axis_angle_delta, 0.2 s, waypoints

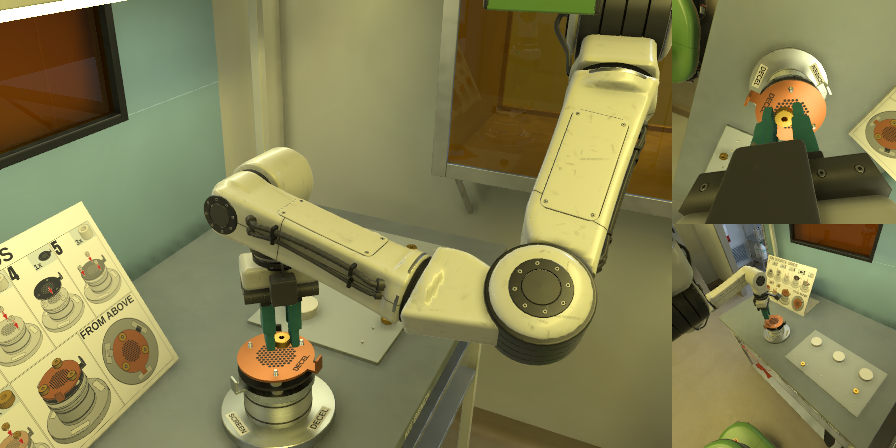R 692 189 161, 0 0 -100, 84 54 0, 22. Base. Camera 397 835 688, 29 -85 -45, -95 -32 0

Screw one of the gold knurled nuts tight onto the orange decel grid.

position: 0.2 1.9 -2.2; rotation: 0.01 -0.03 1.00 6.2; gripper: 1.6
base: 0.0 0.1 0.0
